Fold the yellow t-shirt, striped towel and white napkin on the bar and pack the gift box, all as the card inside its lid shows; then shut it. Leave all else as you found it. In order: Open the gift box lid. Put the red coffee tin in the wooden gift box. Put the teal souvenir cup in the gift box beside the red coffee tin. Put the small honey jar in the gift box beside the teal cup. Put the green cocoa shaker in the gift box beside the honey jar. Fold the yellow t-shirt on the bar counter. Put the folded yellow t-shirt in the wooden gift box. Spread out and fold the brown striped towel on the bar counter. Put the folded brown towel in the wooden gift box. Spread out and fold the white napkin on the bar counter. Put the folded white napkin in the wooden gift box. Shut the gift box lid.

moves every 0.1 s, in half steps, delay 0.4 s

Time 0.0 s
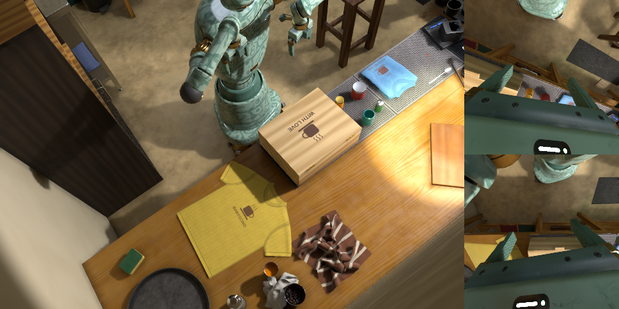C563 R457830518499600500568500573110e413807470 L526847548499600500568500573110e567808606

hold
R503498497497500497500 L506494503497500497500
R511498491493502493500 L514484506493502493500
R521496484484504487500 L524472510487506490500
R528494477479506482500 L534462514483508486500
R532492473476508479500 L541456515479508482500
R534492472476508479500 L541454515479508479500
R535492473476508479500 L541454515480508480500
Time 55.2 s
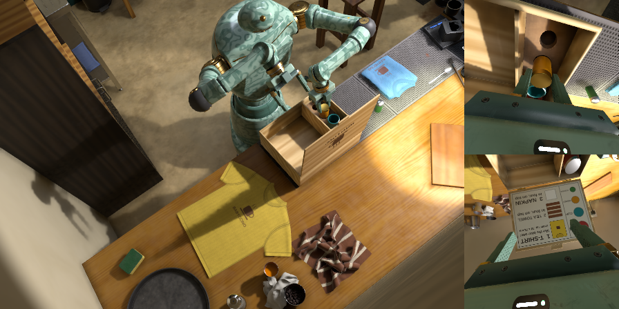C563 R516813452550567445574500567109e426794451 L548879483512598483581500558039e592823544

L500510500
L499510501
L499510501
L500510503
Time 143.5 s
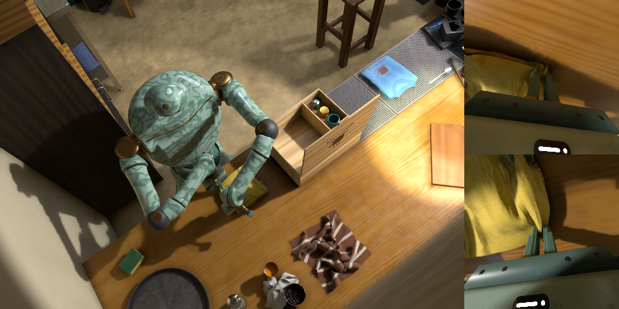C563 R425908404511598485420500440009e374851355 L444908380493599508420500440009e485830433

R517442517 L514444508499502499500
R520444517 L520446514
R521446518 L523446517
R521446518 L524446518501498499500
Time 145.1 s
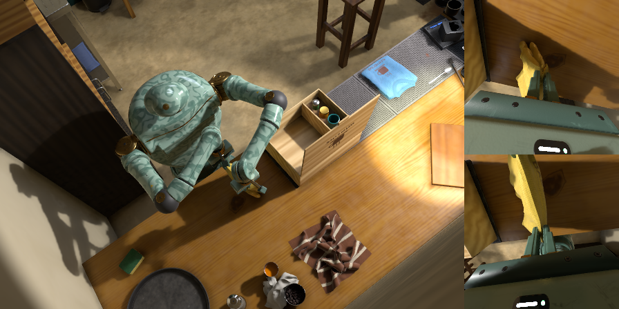C563 R439868415511599487422501437009e390826364 L460869390493599508423500437008e495807450

R496472490501472501500e486492492 L510472516501472501500
R494476486501470501500e483494489 L509474517501470501500
R494478486501470501500 L509476517501470501500
R493476487500468500500 L509478517501468501500
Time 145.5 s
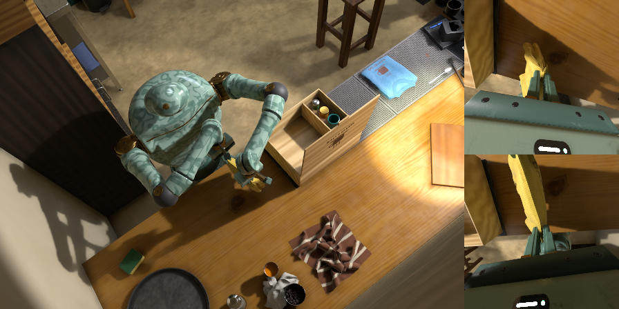C563 R442858416512599488428500431009e391818367 L464859394491599509428500430008e496801455

R493474487500468500500 L509476517501468501500
R493476487500468500500 L509476517501470501500
R493478487501470501500 L509476517501470501500
R493478487500470503500 L510476516501468504500
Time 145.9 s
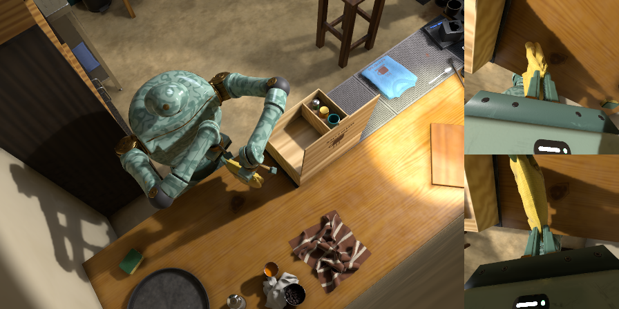C563 R441853413513599492444501417008e387816365 L466854397488599507445499417008e498800460

R493476487500470503500 L510476516501468504500
R493476487500470500500 L509476517501470501500
R494478486500468500500 L506478517500470500500
R497480486499468501500 L503478517499470501500
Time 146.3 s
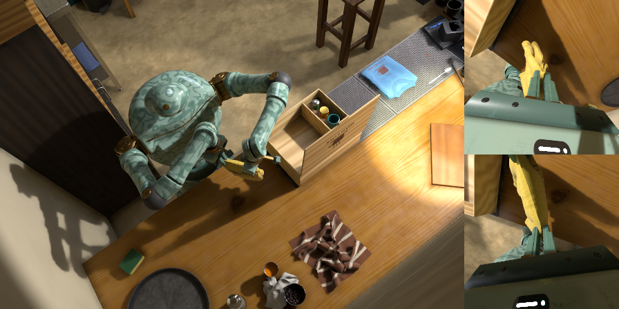C563 R440849410514599496465501407008e383813363 L468849400486599505465500406008e500798465

R503480486499470501500 L503480517499468501500
R506480486497470500500 L501480518499468501500
R506480486497468500500 L499480518497470503500
R506480486497470500500 L497480517496470501500
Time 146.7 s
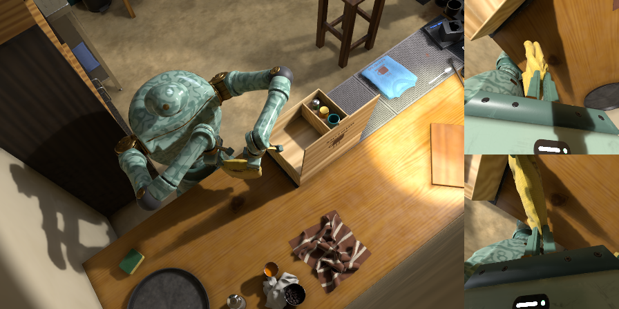C563 R439844407514599499486501401008e379810362 L470844403483599502486499401008e501797470

R508480486496470499500 L499480518496468501500
R508480486496470499500 L499480518497468503500e503492528
R506480486497468500500 L499480518497470503500
R506480486496468501500 L499480518497470500500
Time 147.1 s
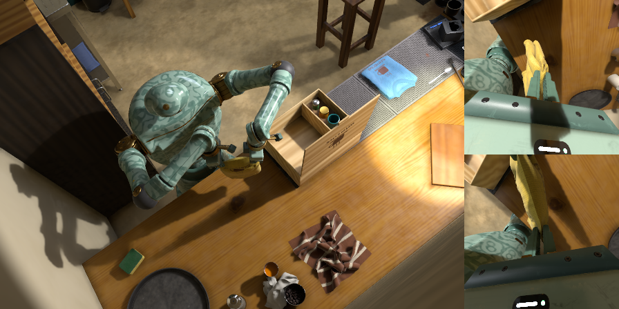C563 R440840404513599500509499400008e377806362 L470840407482598496508498400008e503797476

R506480486496470501500 L500480517497470500500
R507480487497470500500 L500480517497470503500
R507482484497468500500 L500480517497468503500
R507482484496470499500 L499482518496470501500
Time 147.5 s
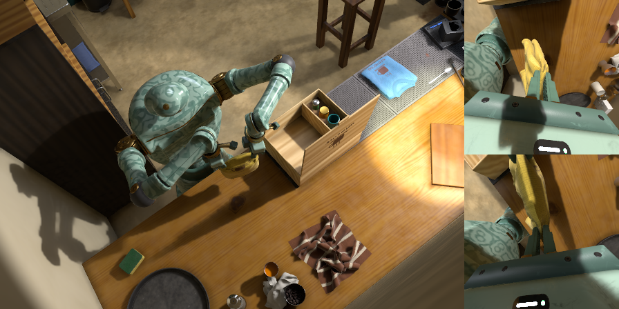C563 R442836401513599501530497405008e375803363 L470836411483598490530495405008e504796482

R506484489497476500500 L499484516497474500500
R503488494497482500500 L500488511499482501500
R501494496
L500498503500496500500
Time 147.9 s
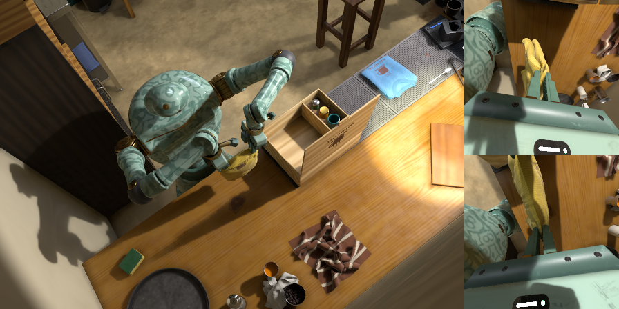C563 R443832397513599501550495414008e375800364 L470832414485597484551494414008e505795487

hold
L499498501
hold
hold
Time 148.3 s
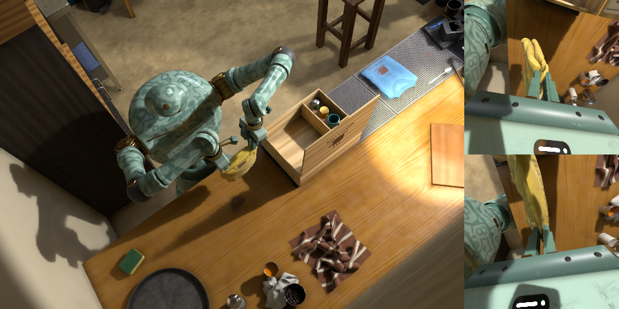C563 R444830396513599501559494420008e374798365 L470831416486597481559493420008e505795490

R499498501500498500500
hold
hold
hold
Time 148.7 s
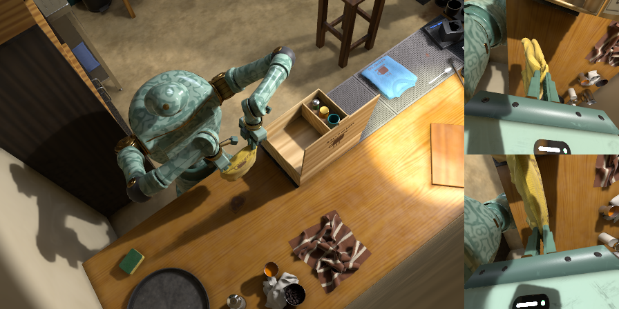C563 R444830396513599501559494419008e374798365 L470830416486597481560493420008e505794490

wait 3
B500501500
B500506500
B500514500
B500525500
B499534501
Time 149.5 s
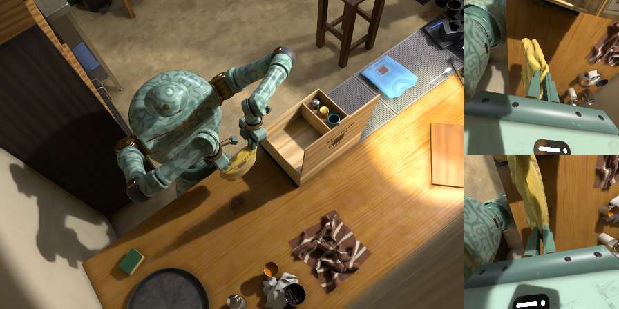C563 R444830396513599502559494420008e374798365 L470830416486597481560493420008e505794490

B499543501
B499549501
B500554500
B500556500
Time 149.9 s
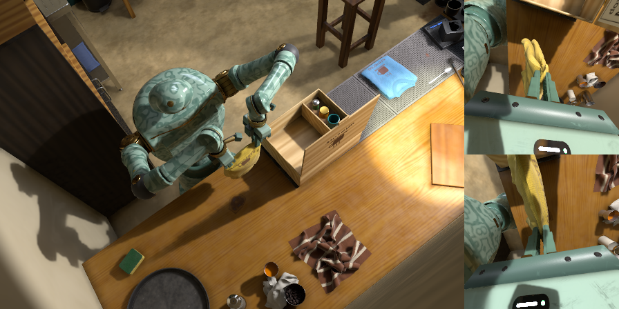C563 R450830400513599502559494420008e379798369 L475830420486597481560493420008e509794494

B500558500
B499558501
B499555501
B499550501
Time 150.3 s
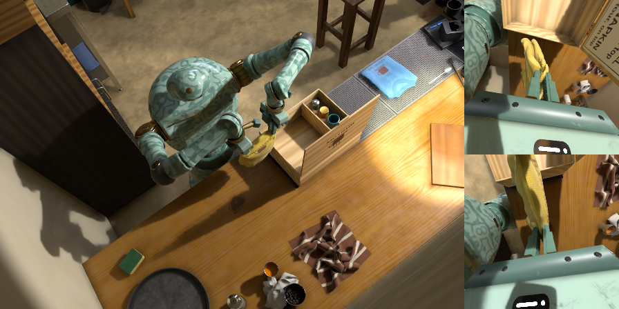C563 R467830413513599502560494420008e395798381 L492830433486597481560493420008e525794506

B500544500
B500536500
B500527500
B499517501
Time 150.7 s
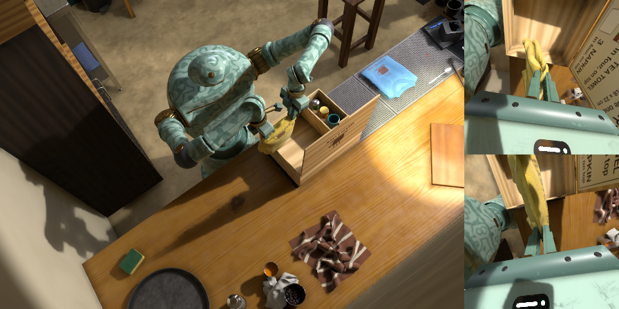C563 R486830428513599501560494420008e414798395 L512830447486597481560493420008e544794520

hold
hold
hold
hold
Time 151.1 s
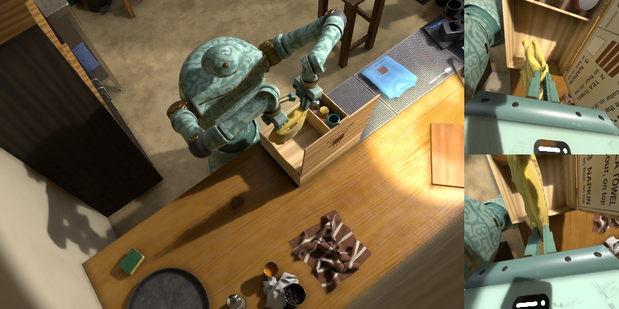C563 R497830436513599501560494420008e427798404 L523831456486597481560493420008e557795530

hold
hold
hold
hold
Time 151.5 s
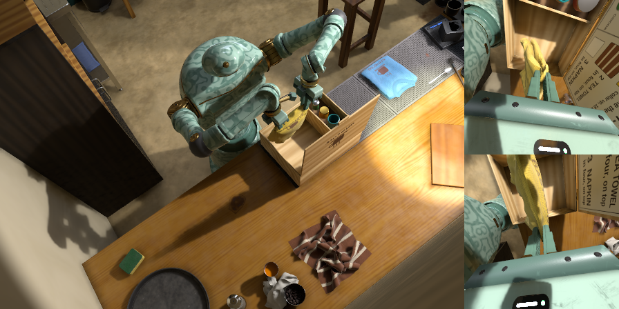C563 R497830436513599502560494420008e428798405 L523830456486597481560493420008e558794531

hold
hold
hold
hold
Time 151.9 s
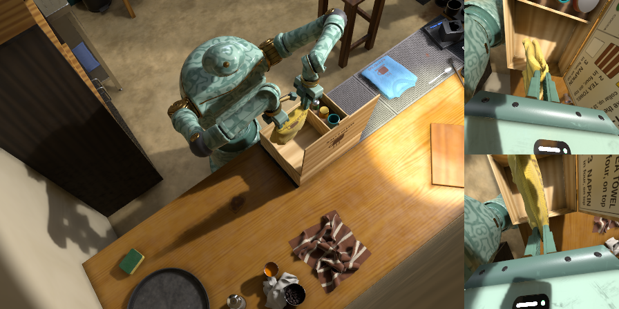C563 R498830436513599502560494420008e428798405 L523830456486597481560493420008e558794531

hold
hold
hold
hold
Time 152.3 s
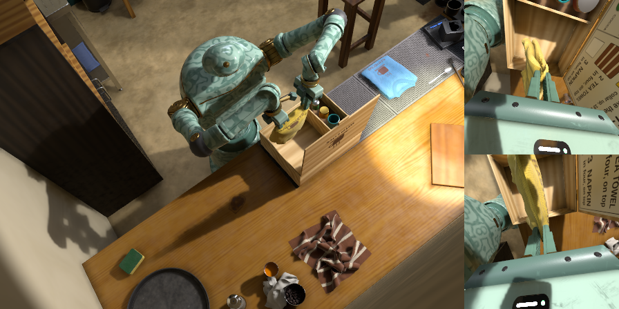C563 R498830436513599502560494420008e428798405 L523830456486597481560493420008e558794531

hold
hold
hold
hold
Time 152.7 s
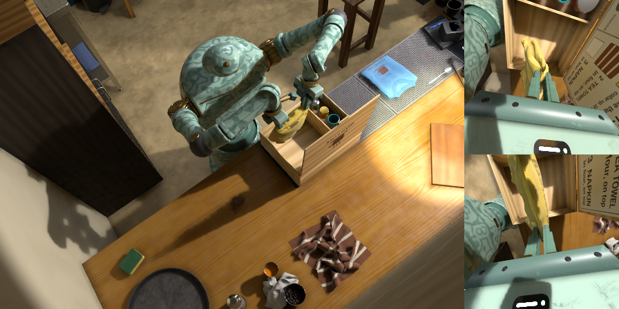C563 R498830436513599502560494420008e428798405 L523830456486597481560493420008e558794531

hold
hold
R508500497497500500500 L510500496499500499500
R521502493494500497500 L523500491496500496500
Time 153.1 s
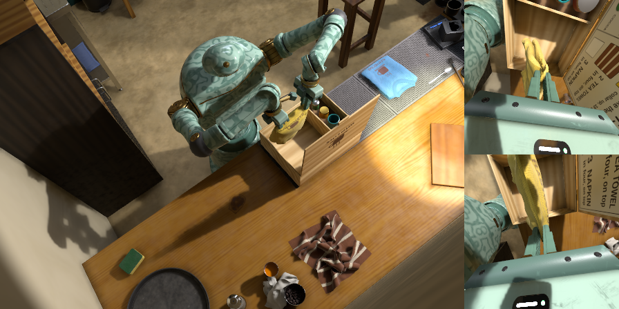C563 R498830436513599502560494420008e428798405 L523830456486597481560493420008e558794531

R538502487491500494500 L537502486491500494500
R547504484490500493500 L545504483490500493500
R552504484489500492500 L551504480490500493500
R551506483487500490500 L549504479489500492500
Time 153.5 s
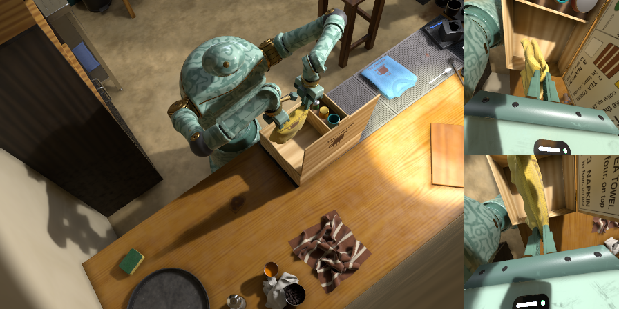C563 R499830436513599501560493420008e428798406 L524831456487597480560492420008e558795531

R545512480487500490500 L544510476489500492500
R538518476487500490500 L537518474487498490500
R531528472487500490500 L531528472487498490500
R525534469487500490500 L524534470486500492500
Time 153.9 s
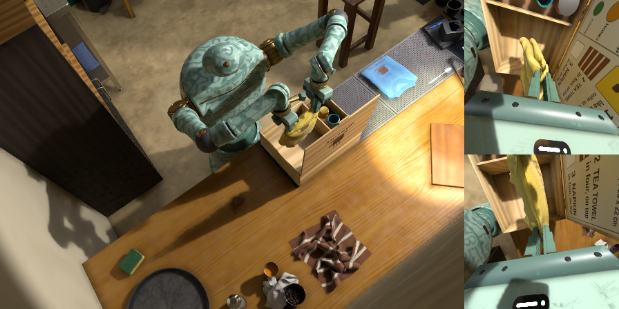C563 R509832433518598494559484421008e433797409 L534832452491596474559484421008e559797533

R523538469487500490500 L521538470486500492500
R521538470487500490500 L523536469487500490500
R521538470487500490500 L523536469487500490500
R521538470487500490500 L520536469487500490500
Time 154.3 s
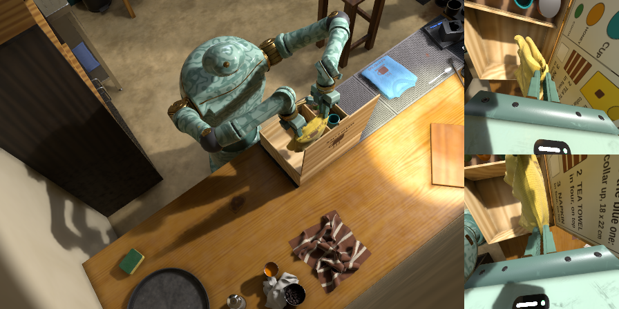C563 R517836427524596485557473423007e437799410 L542837446498594466558474423008e561800533

R517540474489500492500 L517540474486500492500
R514542480490500493500 L514542480489500492500e508518503
R510546484491500494500 L510546487491500494500
R507546490493500496500 L506546491493500496500
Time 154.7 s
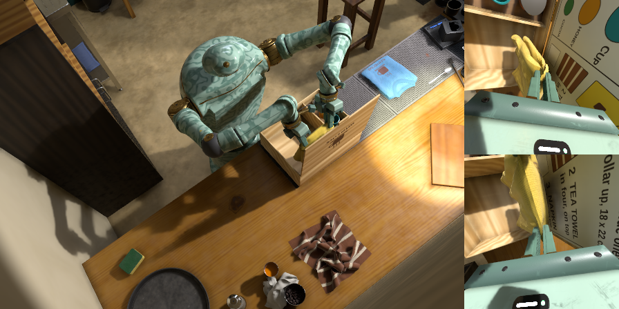C563 R521845421531592477555463426007e437804407 L547845440504591458555463425008e563805532

R504540493494500497500 L506542494
R503528497497500497500 L504528496497500497500
R500514500 L501512499
R497502500499500499500
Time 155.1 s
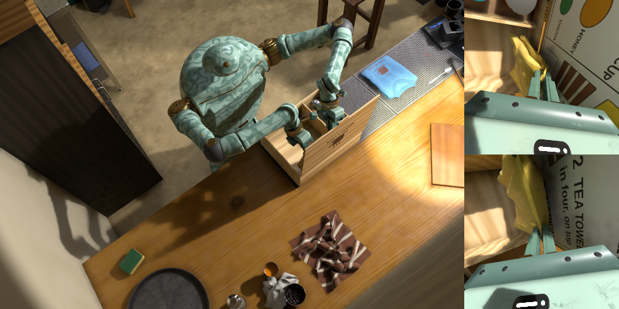C563 R524854417535589471554455428007e438810405 L550854436508587452553455428008e565809531

hold
R500498500
L499498501497500500500
hold
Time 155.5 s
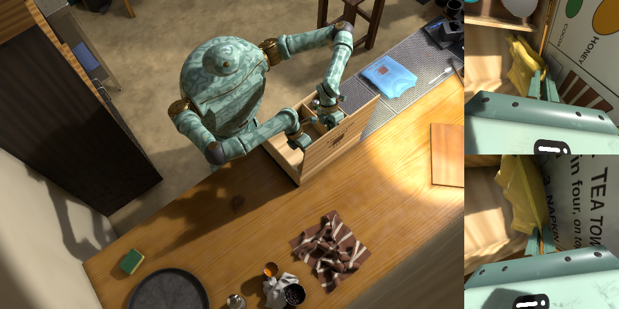C563 R525860416536588469553453429007e438814404 L550860435509586450553453429008e567812531

hold
hold
R499498501
hold
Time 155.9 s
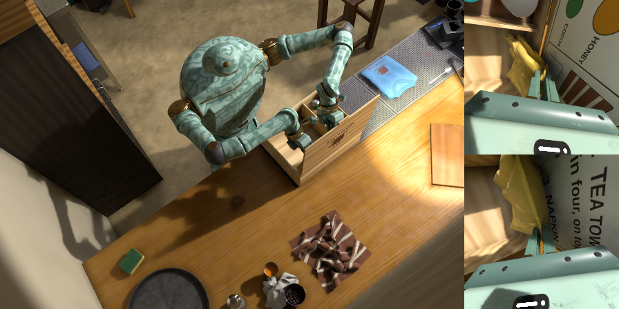C563 R525860416536588469553453429007e438813404 L550860435509586450553453429008e567812531

hold
R499506504 L499506501
R497516506 L497514506
R494522511500500500500e503520494 L494522511
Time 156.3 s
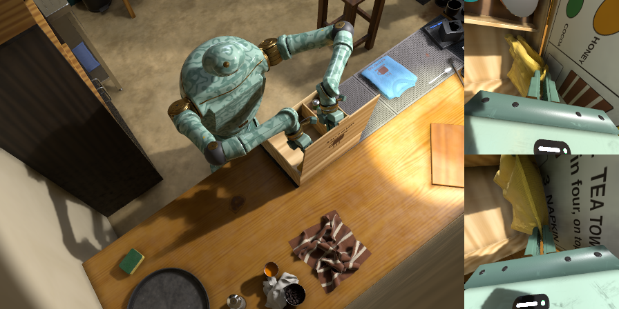C563 R525860416536588469553453429007e438813404 L550860435509586450553453429008e567812532

R490524518e503520494 L490524518
R483520526501500501500 L483520526501498501500
R477516531501500501500 L477516531
R475514534501500501500 L476514533501500501500
R476518533503500503500 L477516531503500503500e501502518
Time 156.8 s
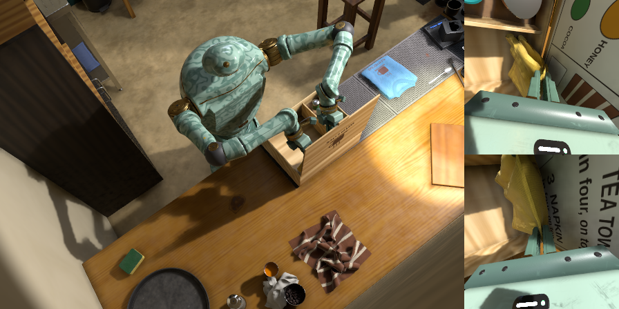C563 R525862417536588469553453429007e439815403 L550862436509586450553453429008e567814532

R479522530504500504500 L479522530504500504500e500500514
R479524527504500504500 L480524528504500504500
R479524527506500503500 L479526527506500503500
R479524527506500503500 L479526527506500503500
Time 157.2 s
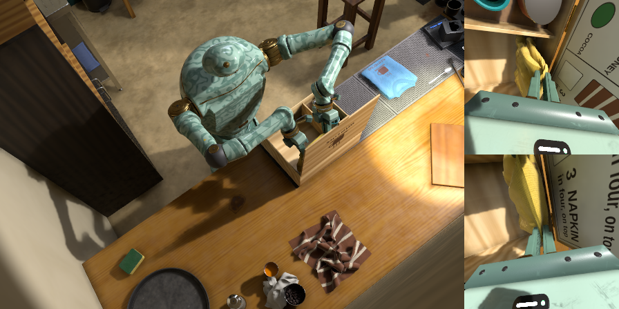C563 R520866423536588470553454429007e438817402 L546866442509586450553454429008e568816536

R479526527504500504500 L480526528504500504500
R480526528504500504500 L480526528504500504500
R480526528506500506500 L480526528506500503500
R479526527509500506500 L479526527507500504500
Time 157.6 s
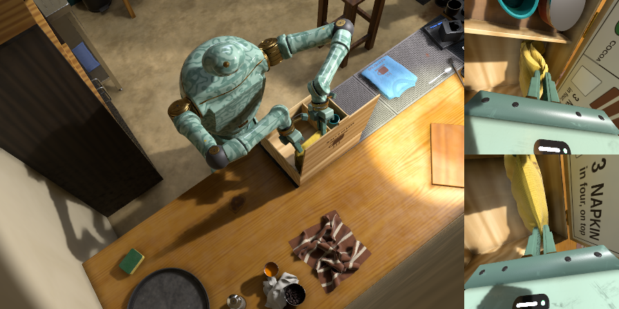C563 R516871429534590472554458427007e438819402 L541871447506588453554458428008e568817538

R479528527510500507500 L479526527510500507500
R480528528510500507500 L479528527511500508500
R480528528511500508500 L480528528511500508500
R479528527511500508500 L480528528511500508500
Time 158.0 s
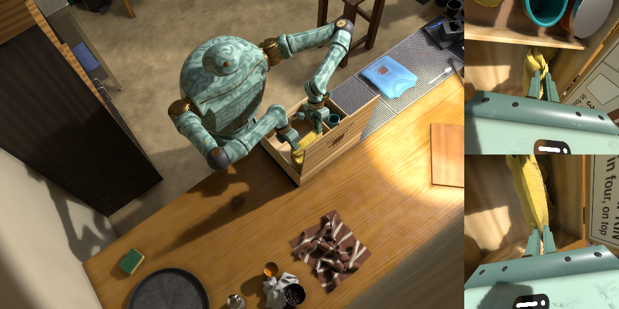C563 R512877434531592476555462426007e439822401 L537877453504590456556462426008e569819540

R479526527511500508500 L479528527511500508500
R479526527510500507500 L479526527510500507500
R483522523509500506500 L483522523509500506500
R489516517506500506500 L489516517506500506500e499502499
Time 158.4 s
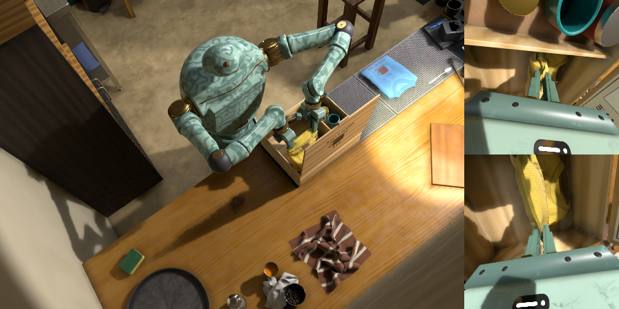C563 R508883440526595483557470423007e439826401 L533883458499593463557470424008e569821541

R493508510504500504500 L493508510504500504500
hold
hold
hold
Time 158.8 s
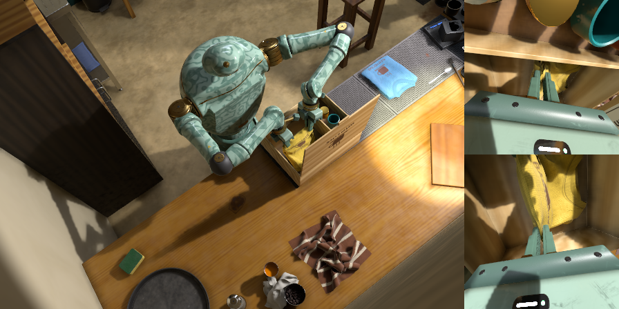C563 R504888445521597489558479421007e440830400 L529889464494595469558478422008e570824541

hold
hold
hold
R499500501 L499500501
R496504504501500501500 L496504504501500501500
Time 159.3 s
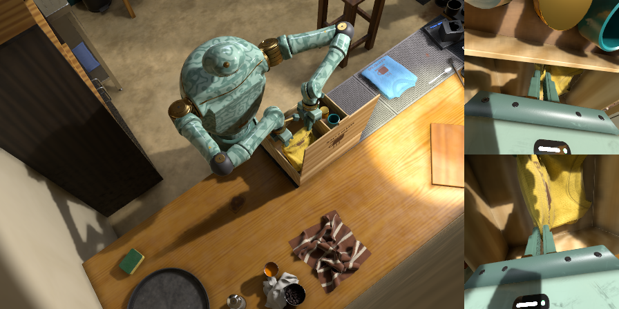C563 R503890446519598491558481421007e440832400 L528890465493595471559481421008e570823541

R496506507 L494506509503500503500
R494508509504500501500 L493506510504500501500
R493508510504498501500 L493506510504498501500
R492508509503498503500 L494508509504498501500
R493506507503500503500 L494508509504500504500
R494506509503500503500 L494506509
